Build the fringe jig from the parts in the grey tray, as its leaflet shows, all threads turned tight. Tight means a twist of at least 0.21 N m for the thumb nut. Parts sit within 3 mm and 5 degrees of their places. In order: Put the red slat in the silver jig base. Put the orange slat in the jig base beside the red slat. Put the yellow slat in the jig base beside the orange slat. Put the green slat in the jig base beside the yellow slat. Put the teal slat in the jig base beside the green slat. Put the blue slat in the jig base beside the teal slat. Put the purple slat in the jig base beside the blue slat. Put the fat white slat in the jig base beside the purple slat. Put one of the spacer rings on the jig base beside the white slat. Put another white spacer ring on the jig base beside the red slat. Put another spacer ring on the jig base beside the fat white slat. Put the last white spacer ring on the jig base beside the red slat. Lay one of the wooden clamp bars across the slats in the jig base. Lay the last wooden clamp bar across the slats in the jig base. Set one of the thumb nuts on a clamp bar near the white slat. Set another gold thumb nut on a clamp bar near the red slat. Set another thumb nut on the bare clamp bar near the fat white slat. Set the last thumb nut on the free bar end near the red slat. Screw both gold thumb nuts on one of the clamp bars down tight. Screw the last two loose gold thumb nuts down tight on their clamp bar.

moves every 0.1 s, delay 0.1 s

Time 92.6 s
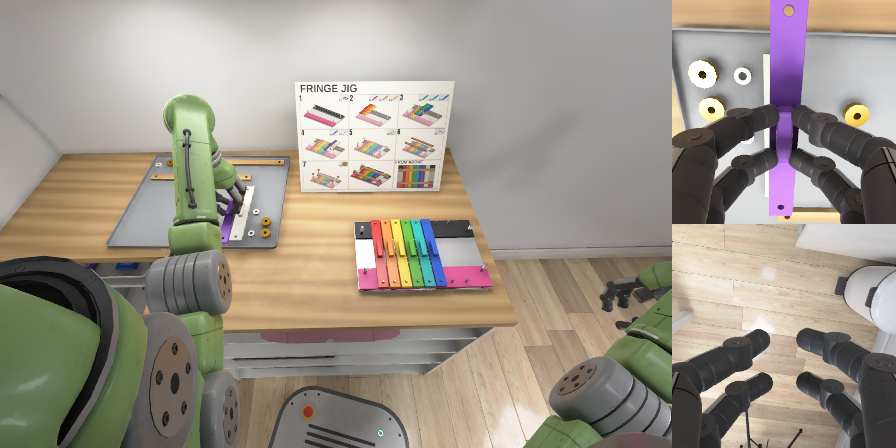C554 R637639296500600500480500598018t518483647i518517646m482517646r482483646e579603253 L439641363499600501400499500007t518512646i518489646m482489646r482511646e446601290

L569500484
L568501484
L568500484
L568500484
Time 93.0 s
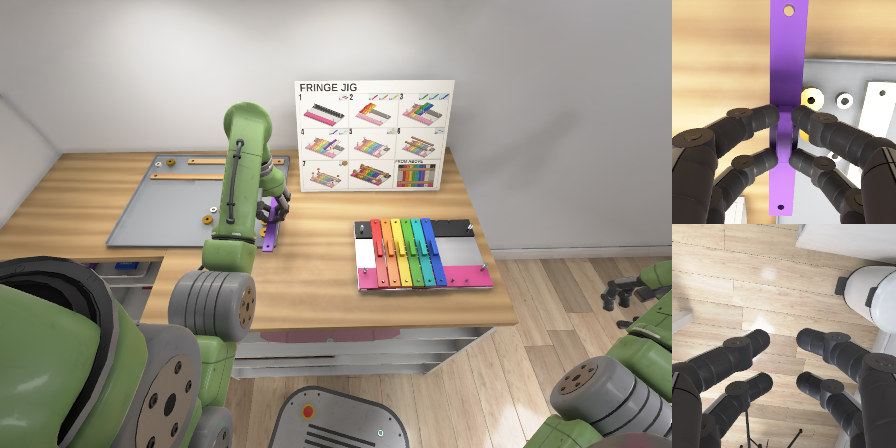C554 R637640296500600500480500598018t518483647i518517646m482517646r482483646e579603253 L467641357499600501400499500007t518512646i518489646m482489646r482511646e455603285

L568500483
L568501483
L568500484500499499500
L568500484
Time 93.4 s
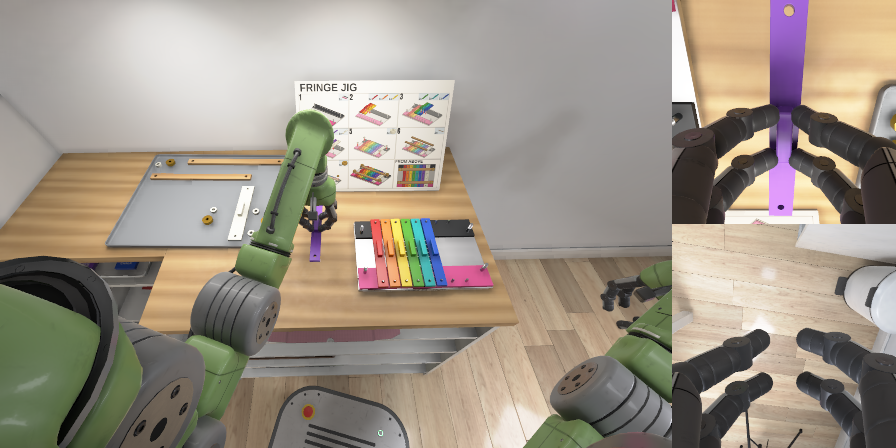C554 R637640296500600500480500598018t518483647i518517646m482517646r482483646e579603253 L495641351499600501400499499007t518512646i518489646m482489646r482511646e464602284

L568500484
L568500484
L567499484
L567499484
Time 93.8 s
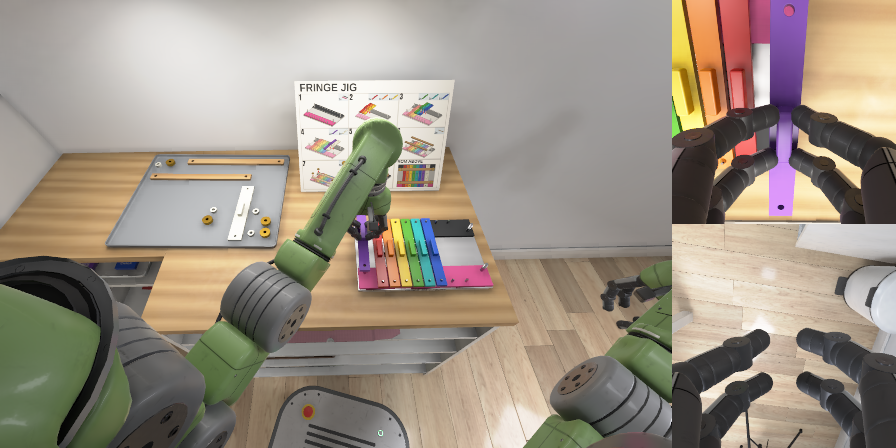C554 R637640296500600500480500598018t518483647i518517646m482517646r482483646e579603253 L523641345499600500400499499007t518512646i518489646m482489646r482511646e475599286

L568500484500499498500
L568501484
L566501484
L560502485
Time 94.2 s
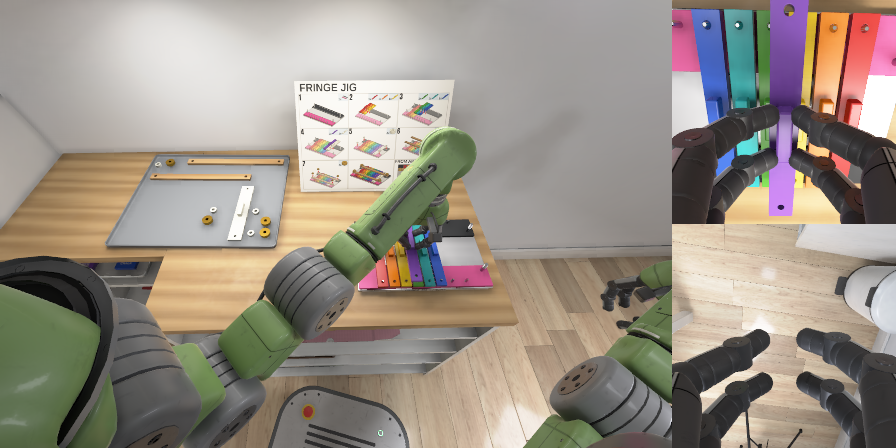C554 R637640296500600500480500598018t518483647i518517646m482517646r482483646e578603253 L551642338499600500400499498007t518512646i518489646m482489646r482511646e491594289

L552503487
L537503491
L522502494
L509500497
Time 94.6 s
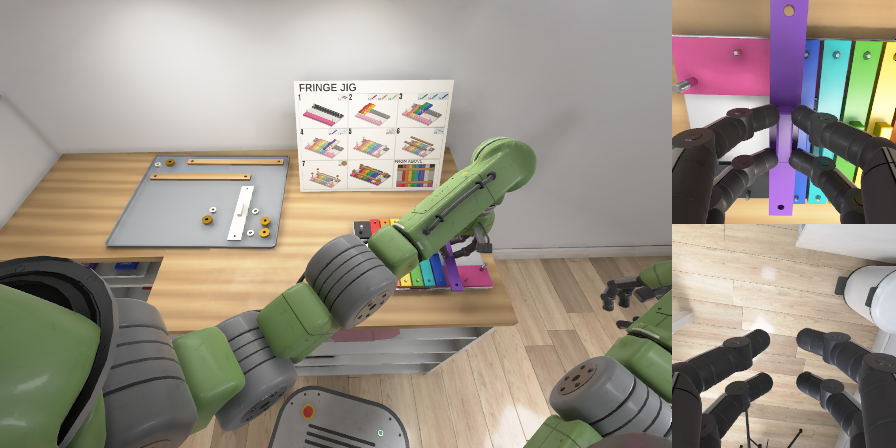C554 R637640296500600500480500598018t518483647i518517646m482517646r482483646e578603253 L564643335500600500400500498007t518512646i518489646m482489646r482511646e502591290

L502499499
hold
hold
hold
hold
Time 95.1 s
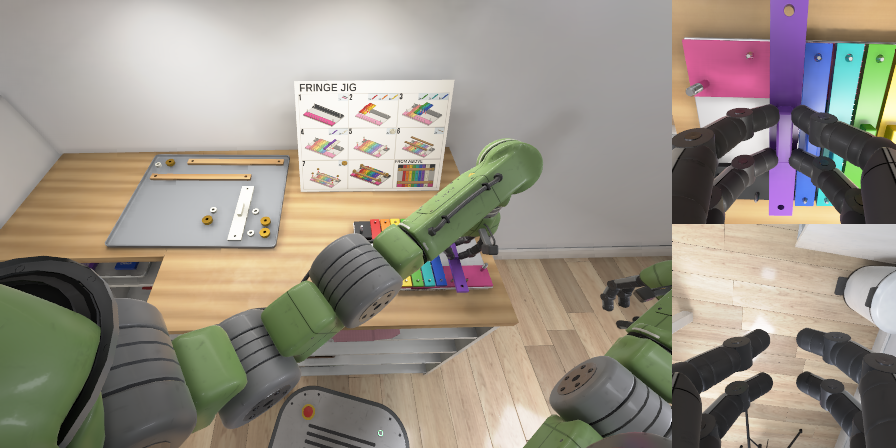C554 R637640296500600500480500598018t518483647i518517646m482517646r482483646e578603253 L565643335500600500400500498007t518512646i518489646m482489646r482511646e502591290

L498499499
L497499499
hold
hold
hold
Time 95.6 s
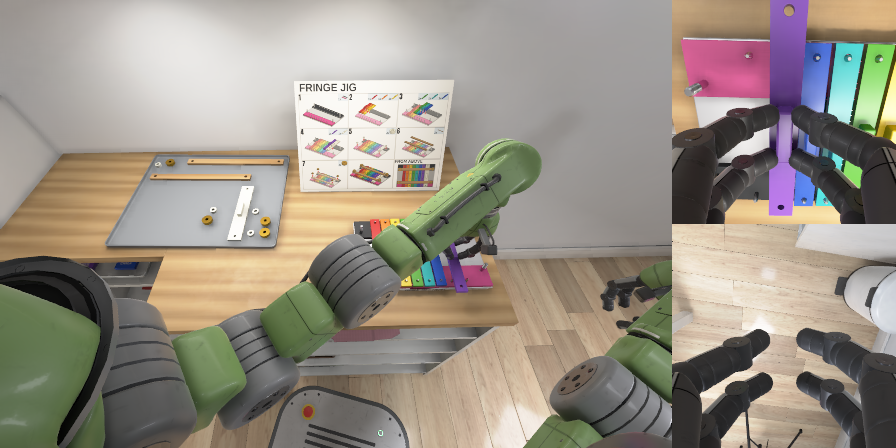C554 R637640296500600500480500598018t518483647i518517646m482517646r482483646e578603253 L564643335500600500400500498007t518512646i518489646m482489646r482511646e502591290

L499500502
L499501505
L498502511499499501500
L498502515
L498506516
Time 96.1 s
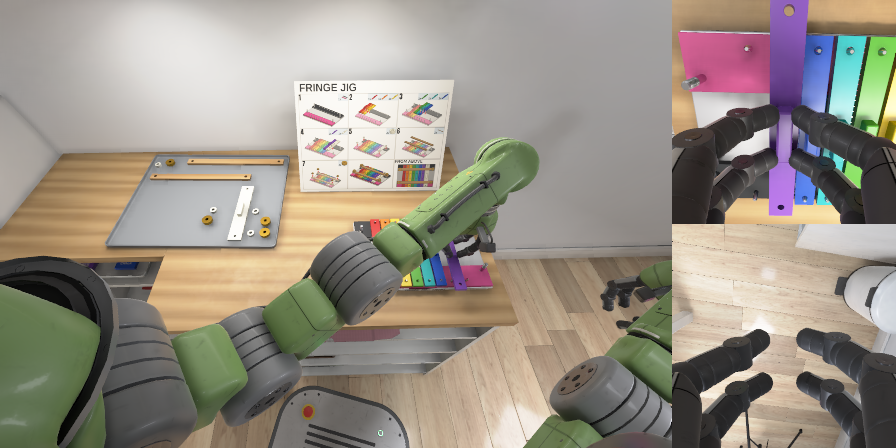C554 R637640296500600500480500598018t518483647i518517646m482517646r482483646e578603253 L564644339499600499400499497007t518512646i518489646m482489646r482511646e504589294

L499511512
L499514507
L499513502
L498510499t500489495m500515494
